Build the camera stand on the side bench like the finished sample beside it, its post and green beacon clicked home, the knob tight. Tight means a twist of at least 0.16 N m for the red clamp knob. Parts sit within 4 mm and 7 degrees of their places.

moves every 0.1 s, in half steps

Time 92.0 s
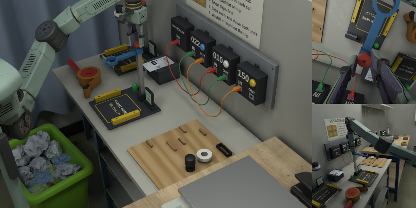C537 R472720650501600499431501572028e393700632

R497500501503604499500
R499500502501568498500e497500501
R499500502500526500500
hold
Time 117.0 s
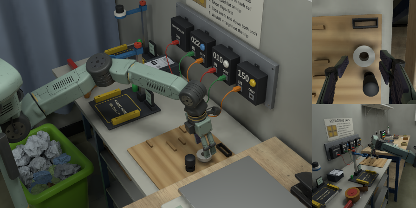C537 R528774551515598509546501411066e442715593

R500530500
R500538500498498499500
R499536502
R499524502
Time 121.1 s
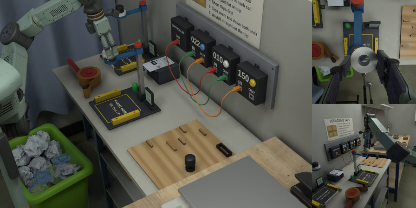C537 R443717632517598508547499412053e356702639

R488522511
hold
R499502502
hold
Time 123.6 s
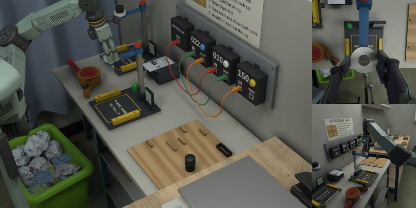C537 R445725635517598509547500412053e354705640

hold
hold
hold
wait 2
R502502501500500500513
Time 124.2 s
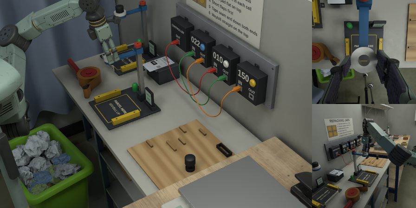C537 R445725635516598509547500412053e354705640

hold
hold
R500500500
hold
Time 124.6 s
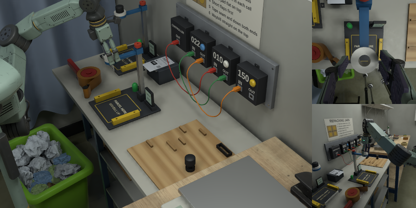C537 R445725635516598509547500412066e354705640

R498486499
R500470500
R514456479
R533450454500500500482
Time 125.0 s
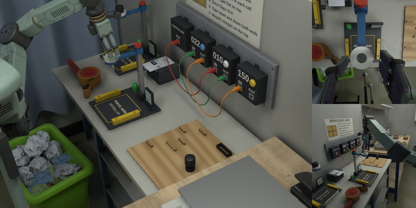C537 R447718632516598508547500412066e356702639

R550460430
R559480415501500498500
R563500410
R566514409501500498500
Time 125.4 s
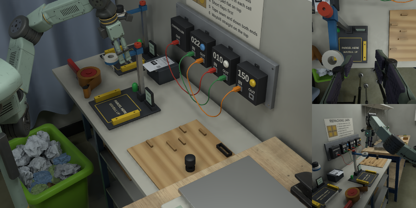C537 R458714618517598509547500412048e369694634

R566524407501500496500e575494486
R563530412e585518494
R562538414e582518489
R562544414e575508480
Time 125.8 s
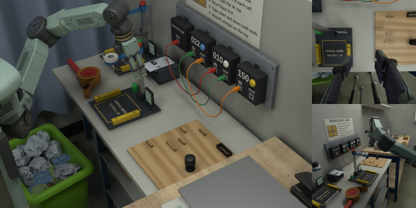C537 R473722596518598510547500412048e386695631

R559544415501500496500e581522480
R559546417e586532479
R561552417e580524471
R557552420501500498500e569514465
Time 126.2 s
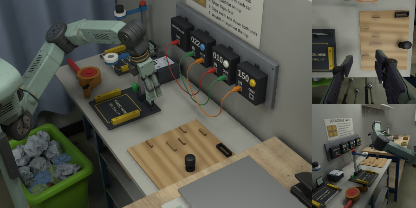C537 R486732579519598511547501412048e404699626

R556554418
R558556419499500496500
R557556420
R557558420
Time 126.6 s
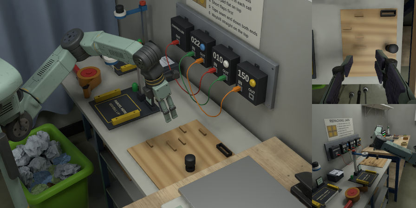C537 R498744561520597511547500412048e419702616

R557558420501502496500
R557556420
R557558422
R552560429
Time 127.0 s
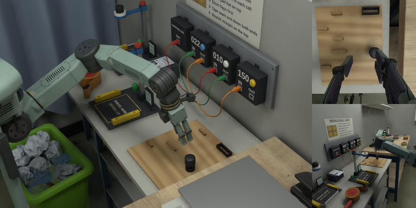C537 R510756545521597512547501412048e433706603

R539556448499500497500
R521546476
R506528496
R500510500501500498500
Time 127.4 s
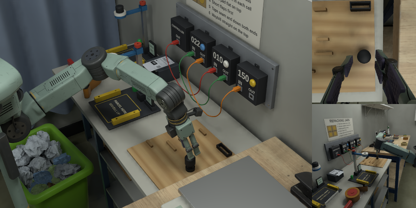C537 R514765540522597512547500412048e438711597

hold
hold
R501506503
R499514502
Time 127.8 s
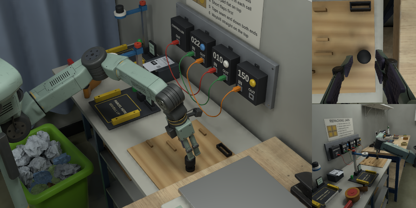C537 R514765540523597512547500412048e438711597

R500528500
R500536500
R500542500
R500540500
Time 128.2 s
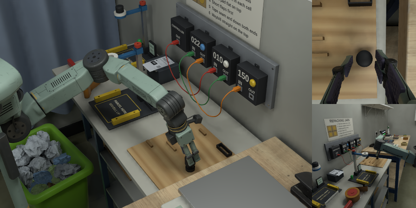C537 R514773540523597512547500412048e439714598

R500530500
R500518500
hold
R500504500
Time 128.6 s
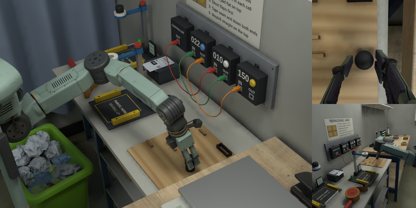C537 R514777540523597512547500412048e439716599

R500500500500500500484
hold
hold
hold
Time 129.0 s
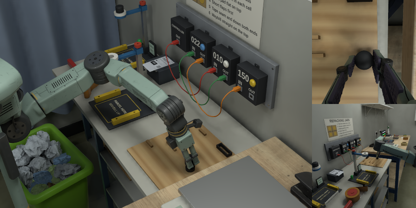C537 R514777540523597512547500412036e439716599

hold
hold
R500498500
R500484500
R499464504
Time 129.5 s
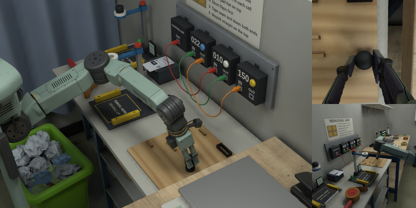C537 R514775540523597512547500412036e439716599

R490438516
R479420531
R464416549e460466541
R455420561
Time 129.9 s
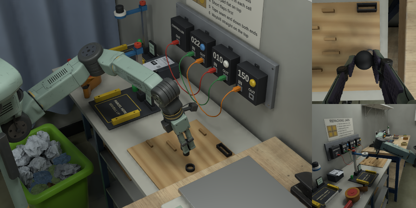C537 R510760545523597512547500412036e434709603

R450428570e450484559
R450434571e454498558
R448436575e448496558
R448438575
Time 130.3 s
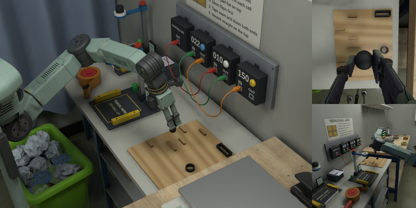C537 R499746560523597512547500412036e423706616

R446436575
R446436575
R446436575500500500500
R446434575
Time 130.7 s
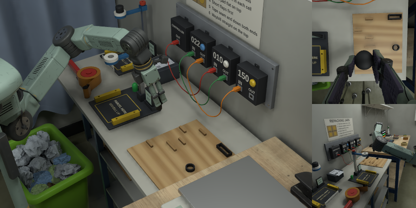C537 R488732576524596512547499412036e409702625

R446436575
R446436576
R445440578
R444446580
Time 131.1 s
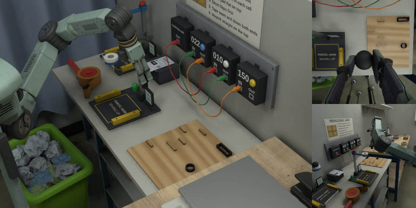C537 R478720589524596512547499412036e395699631

R441452583
R441460585
R440470587
R438478586502500501500
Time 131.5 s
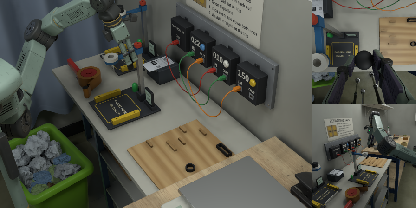C537 R463710609524596512547499412036e380699636

R437484590e420506517
R434490591e408496508
R439496585e413494501
R446500575
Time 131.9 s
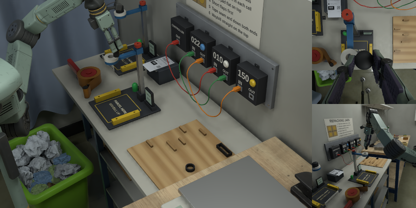C537 R449708628524596512547500411036e362699638

R464510553
R484522526
R495518507
hold
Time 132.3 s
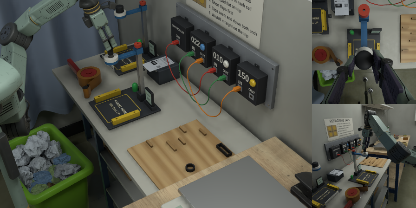C537 R444710635524596512547500412036e356703639

hold
hold
hold
R503504499501498498500
R503508499
